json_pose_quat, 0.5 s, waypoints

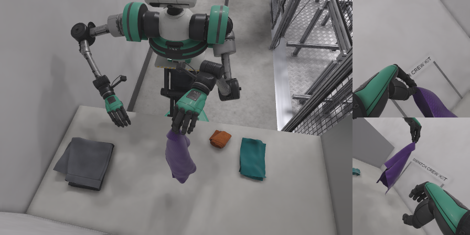R 467 -168 1135, 42 39 -82, 61 55 58, 48, tips 15 16 124, 21 78 125, 4 78 125, -12 79 122, -27 81 109. L 588 123 1384, 62 -23 -75, -71 25 -66, 0, tips 15 -40 125, 22 -51 126, 9 -53 127, -13 -48 121, -28 -49 109. Base. Camera 855 219 1950, -47 -16 -87, -20 98 -8
{"right": {"position": [0.467, -0.168, 1.135], "rotation": [0.118, 0.387, 0.871, 0.278], "gripper": 0.048, "thumb": [0.015, 0.016, 0.124], "index": [0.021, 0.078, 0.125], "middle": [0.004, 0.078, 0.125], "ring": [-0.012, 0.079, 0.122], "little": [-0.027, 0.081, 0.109]}, "left": {"position": [0.588, 0.123, 1.384], "rotation": [0.201, -0.538, 0.766, -0.290], "gripper": 0.000, "thumb": [0.015, -0.040, 0.125], "index": [0.022, -0.051, 0.126], "middle": [0.009, -0.053, 0.127], "ring": [-0.013, -0.048, 0.121], "little": [-0.028, -0.049, 0.109]}, "base": [0.000, 0.000, 0.000]}

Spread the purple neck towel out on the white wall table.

{"right": {"thumb": [0.015, 0.015, 0.124], "index": [0.021, 0.079, 0.125], "ring": [-0.012, 0.078, 0.122]}, "left": {"position": [0.588, 0.122, 1.385], "thumb": [0.020, -0.081, 0.102], "index": [0.018, -0.026, 0.113], "middle": [0.005, -0.038, 0.119], "ring": [-0.013, -0.047, 0.121], "little": [-0.028, -0.050, 0.109]}}
